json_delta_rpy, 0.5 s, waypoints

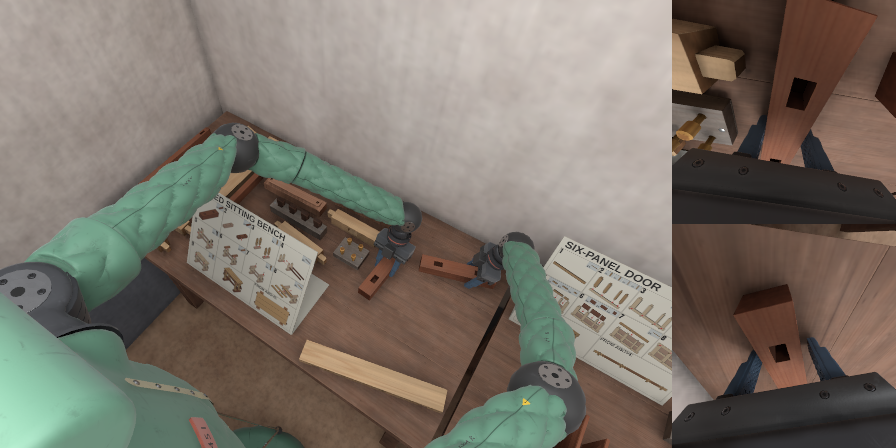R 936 -91 19, -17 30 -94, -87 -49 0, 63. L 769 109 20, -34 -4 -94, 12 -99 0, 44. Base. Camera 234 -222 1193, 38 40 -83, 71 -70 -1

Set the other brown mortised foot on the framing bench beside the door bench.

{"right": {"position": {"x": 0.3, "y": 0.8, "z": -0.2}, "rotation": {"roll": 0.0, "pitch": 0.2, "yaw": 0.0}, "grip": 0.31}, "left": {"position": {"x": -0.1, "y": -0.1, "z": -1.0}, "rotation": {"roll": 0.1, "pitch": -0.4, "yaw": 0.2}, "grip": 0.54}}
